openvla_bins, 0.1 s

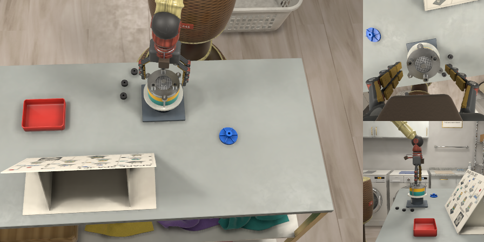R -57 -140 1589, -5 45 89, -100 -8 -2, 120. Base. Camera 1522, 5 -45 -89

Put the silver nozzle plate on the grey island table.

128 130 132 128 128 128 231 128 128 128
